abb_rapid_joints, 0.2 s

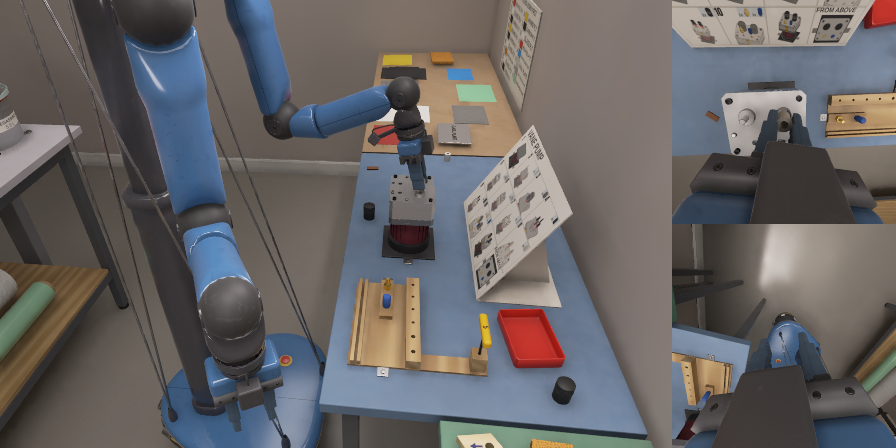R joints 62 -1 112 0 -111 0, 239 -515 1002, -1 0 -100, -88 -47 0, 40. L joints -13 4 110 0 -101 0, 492 123 1033, 24 -5 -97, -21 -98 0, 20. Torso joints 845. Base. Camera 430 -914 1650, -12 80 -59, 99 12 -3
T_ROB_R: MoveAbsJ [62.0,-1.1,112.1,-0.3,-111.3,0.2], vmax, fine, tool0;
T_ROB_R: g_MoveTo 40.4;
T_ROB_L: MoveAbsJ [-12.7,4.3,110.4,-0.1,-100.7,0.3], vmax, fine, tool0;
T_ROB_L: g_MoveTo 20.3;
Set_torso [845.0];
Set_base [0.0,0.0,0.0];

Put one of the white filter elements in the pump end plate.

T_ROB_L: MoveAbsJ [-12.7,4.0,109.7,-0.1,-99.5,0.3], vmax, fine, tool0;
T_ROB_L: g_MoveTo 17.3;
Set_base [0.0,-0.1,0.0];
